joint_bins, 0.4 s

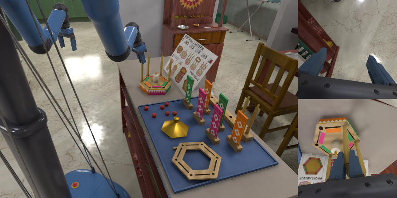R joints -23 29 67 -14 -81 43, 641 -38 1000, 33 -12 -94, 34 94 0, 14. L joints 27 17 96 0 -114 -27, 480 418 1045, 0 0 -100, 0 100 0, 94. Torso joints 845. Base. Camera -376 -631 1535, 72 38 -57, 49 -87 3

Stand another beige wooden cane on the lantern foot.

128 129 114 127 141 131 0 128 128 128 128 128 128 255 128 128 128 128
